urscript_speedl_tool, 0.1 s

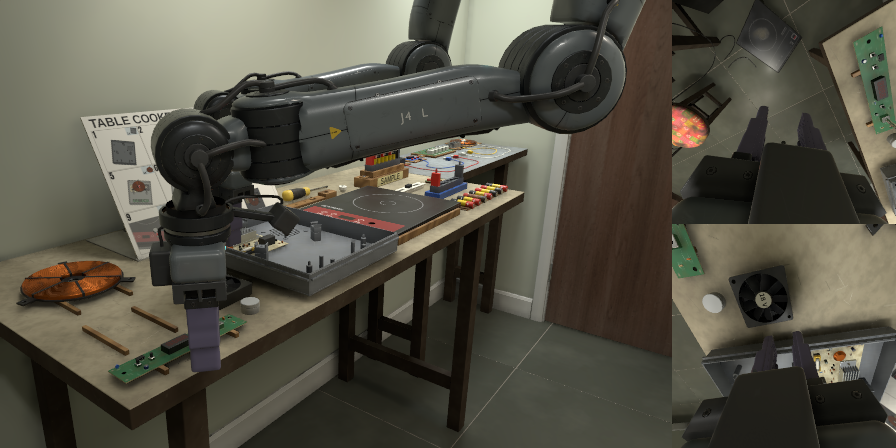R -184 306 882, 1 100 1, -82 0 58, 23. L -132 297 505, 0 100 1, -21 -1 98, 40. Base. Camera 1195, 0 30 95, 100 -2 0

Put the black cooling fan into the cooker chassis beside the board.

speedl(in_tool([0.120, -0.055, 0.023, -0.05, 0.00, -0.03]), a=5) # right
rq_move(103) # right
speedl(in_tool([0.000, 0.000, 0.000, 0.00, 0.00, 0.00]), a=5) # left
rq_move(146) # left
set_base([0.000, 0.000, 0.00])
